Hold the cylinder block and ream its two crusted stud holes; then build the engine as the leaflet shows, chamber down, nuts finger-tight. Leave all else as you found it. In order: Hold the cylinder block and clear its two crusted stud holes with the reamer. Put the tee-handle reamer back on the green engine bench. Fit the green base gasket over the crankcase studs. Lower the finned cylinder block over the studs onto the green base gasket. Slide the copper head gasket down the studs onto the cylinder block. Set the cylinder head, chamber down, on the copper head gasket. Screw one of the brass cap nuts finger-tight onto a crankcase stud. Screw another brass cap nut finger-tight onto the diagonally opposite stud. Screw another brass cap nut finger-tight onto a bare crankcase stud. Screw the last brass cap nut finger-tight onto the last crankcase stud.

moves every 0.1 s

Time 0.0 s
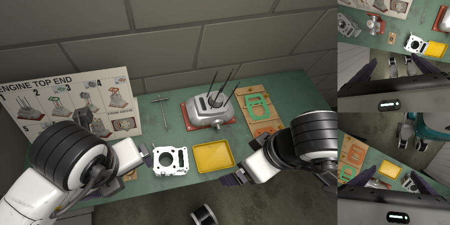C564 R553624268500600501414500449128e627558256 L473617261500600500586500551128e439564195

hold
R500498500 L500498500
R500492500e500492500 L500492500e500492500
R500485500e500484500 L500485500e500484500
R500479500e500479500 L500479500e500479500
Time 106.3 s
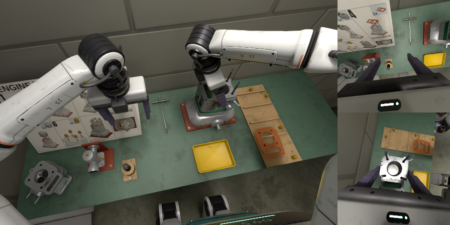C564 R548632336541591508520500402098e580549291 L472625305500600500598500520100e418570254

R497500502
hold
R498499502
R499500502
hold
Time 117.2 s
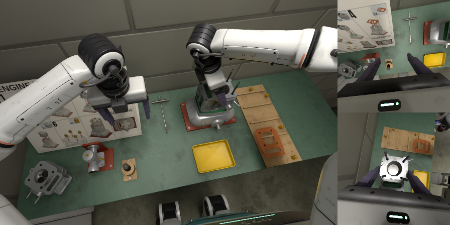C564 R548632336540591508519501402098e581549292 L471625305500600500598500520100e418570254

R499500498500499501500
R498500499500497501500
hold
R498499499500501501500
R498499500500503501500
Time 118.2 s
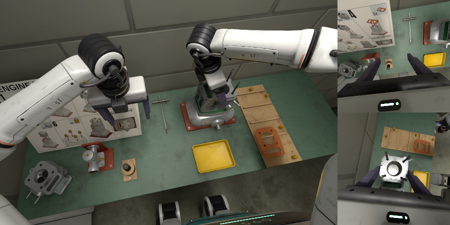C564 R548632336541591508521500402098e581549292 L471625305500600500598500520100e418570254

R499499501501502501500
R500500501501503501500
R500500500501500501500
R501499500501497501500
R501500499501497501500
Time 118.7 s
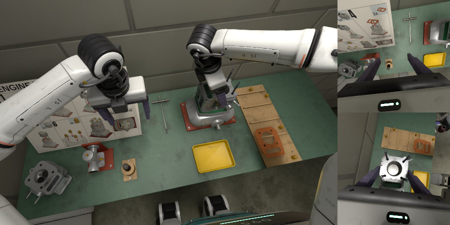C564 R548632336540591509521500402098e581549292 L471625305500600500598500520100e418570254

R501500499500500501500
R500500499500503500500
hold
hold
R500497499500500501500
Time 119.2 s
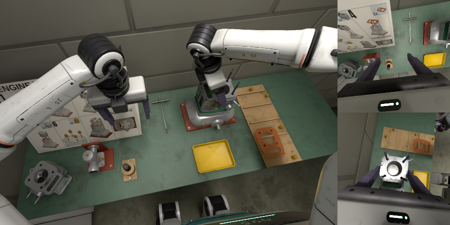C564 R548632336540591508519501402098e581549292 L471625305500600500598500520100e418570254

R500494499500499501500
hold
R500494499
hold
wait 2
R499496500
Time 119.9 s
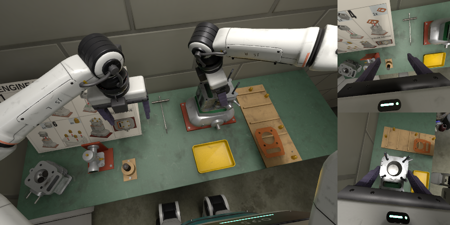C564 R548632336539592509520501402098e582548291 L471625306500600500598500520100e418570254

R499497500
R499500500500500499500
R500502500
R500502500
R500502500
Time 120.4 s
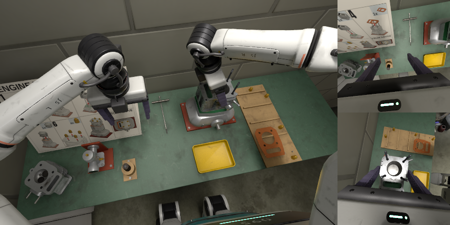C564 R548632336540591508520500402098e581549292 L471625305500600500598500520100e418570254

R500504500
R500498500500500500500
hold
hold
hold
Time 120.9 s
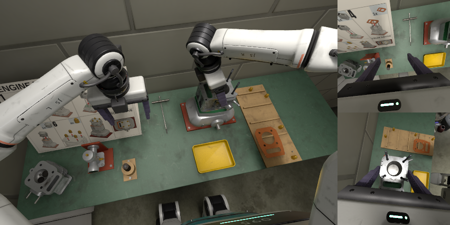C564 R548632336541591508520500402098e581549292 L471625305500600500598500520100e418570254

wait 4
R500500499
hold
hold
R500501500
hold
R500500499
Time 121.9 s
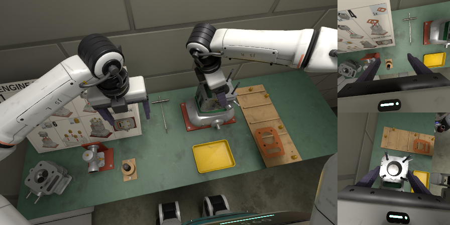C564 R548632336541591508520500402098e581549292 L471625305500600500598500520100e418570254

hold
R501500500
R501500499
R500500498
hold
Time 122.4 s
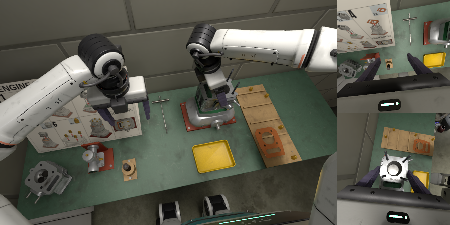C564 R548632336541591508520500402098e581549292 L471625305500600500598500520100e418570254

R499500499
hold
R498499500
R499499500
R499500501
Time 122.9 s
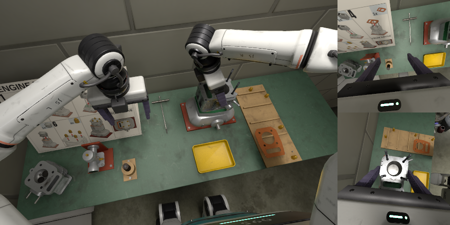C564 R548632336541591508520500402098e580549292 L471625305500600500598500520100e418570254

R500500501
R501499501
hold
R501499501
R502499501
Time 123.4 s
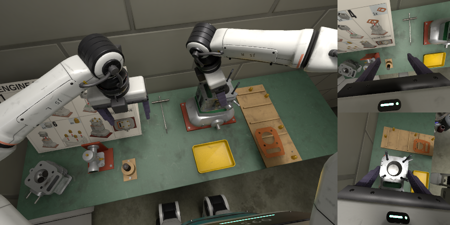C564 R548632336541591507520499402098e581549292 L471625305500600500598500520100e418570254

R503499500
R502500499
hold
R502500498
R501500497
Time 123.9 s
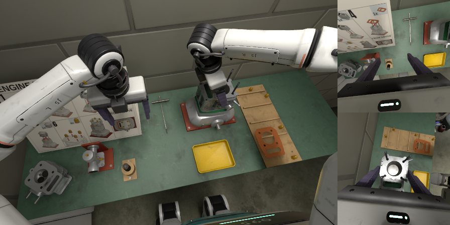C564 R548632336540591508520500402098e582549292 L471625305500600500598500520100e418570254

hold
R501500497
R500500496
R499500496
R498500496
R497501496
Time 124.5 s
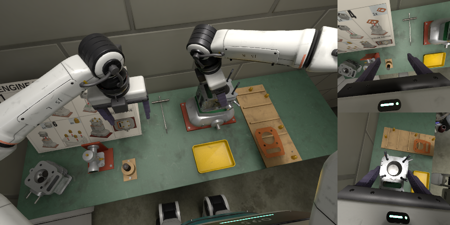C564 R548632336541591509520501402098e581549292 L471625306500600500598500520100e418570254

hold
R498498497
R499498498
R499499499500500500500
R499501499501500500500
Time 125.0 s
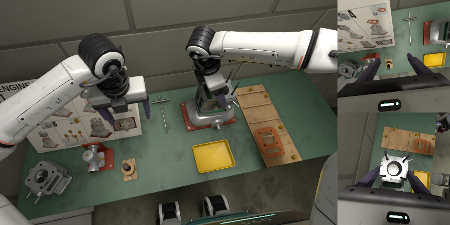C564 R548634336541591509520501402098e581549292 L471625305500600500598500520100e418570254

R499501500502500500500
R499501500502499500500
R499501500
R499500500501500500500
R499501500
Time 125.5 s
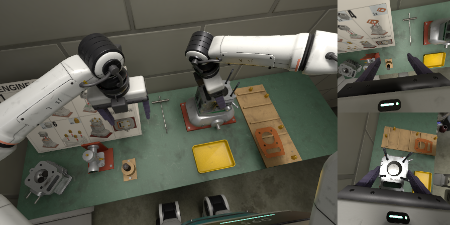C564 R548636336541590511520503402098e580550292 L471625305500600500598500520100e418570254

R499501500
R499501500500500500500
R500502500
R500502500500500499500
R500503500
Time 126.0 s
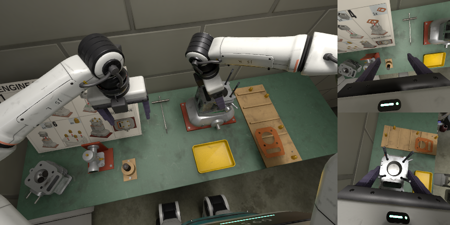C564 R548637336541591510520502402098e581551292 L471625305500600500598500520100e418570254

R499503499501500499500
R499504499500500500500
R499503499499500500500
R500503498499500501500
R500503498498500501500
hold
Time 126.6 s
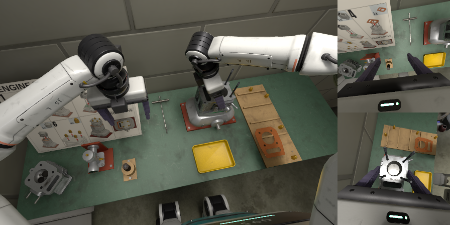C564 R548637336541591509520501402098e581551293 L471625305500600500598500520100e418570254

R500498500500500500500
hold
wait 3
R500500500500500500510
R500500500500500500509
hold
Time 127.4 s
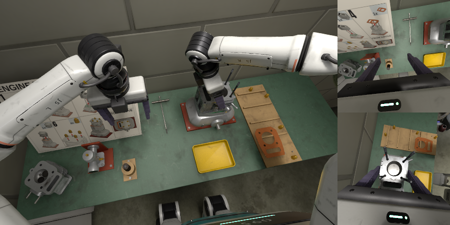C564 R548637336541591509520501402098e581551293 L471625305500600500598500520100e418570254

hold
hold
hold
R500497500
R500487500
R500475499500500501500
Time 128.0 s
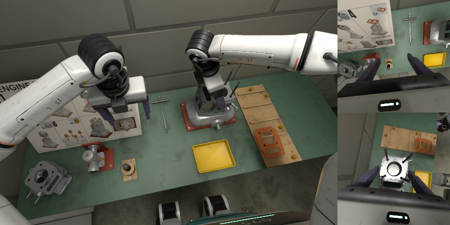C564 R548635337541591509520501402107e581550292 L471625305500600500598500520100e418570254

R501463499499500503500
R502456498498500506500
R504452497498500509500
R508452495498500510500
R512453493498501510500
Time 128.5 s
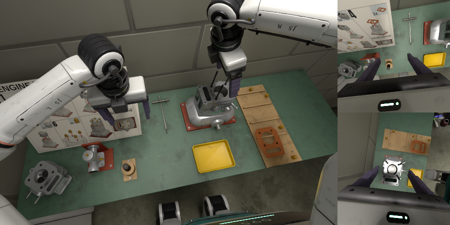C564 R550611335529595507520501402107e592539288 L471625305500600500598500520100e418570254

R518458490497501509500
R527466487497500510500
R536476483497500510500
R541486480497501510500
R543496480497501509500
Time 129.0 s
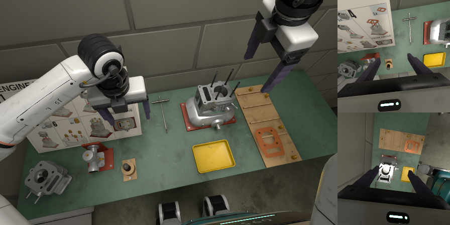C564 R566595327510599503519501402107e619533280 L471625305500600500598500520100e418570254

R542507480497500509500
R539519482497500510500e556517480
R535529484497500510500
R529536485497500509500 L500500500
R525541487497501509500
